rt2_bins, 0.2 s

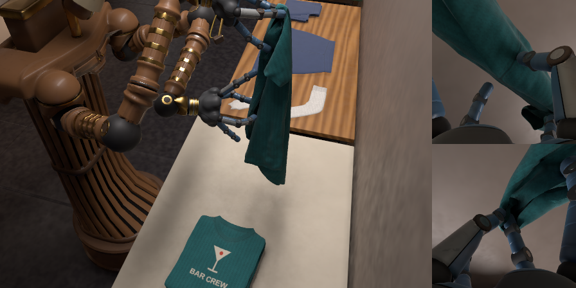R 788 -110 1670, 97 16 -17, -16 99 0, 0, tips 0 -8 182, 116 0 177, 4 6 182, -116 0 177. L 734 -112 1315, 92 36 -13, -37 93 0, 65, tips 0 42 179, 146 0 157, 0 -42 179, -146 0 157. Base. Camera 888 -1068 2131, -19 67 -72, 96 28 0

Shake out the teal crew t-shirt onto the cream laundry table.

0 128 128 128 128 128 128 255 128 128 128 128 128 128 128 128 128 128 128 128 134 131 127 128 128 128 170 128 128 128 128 128 128 128 128 128 128 128 128 128 128 128
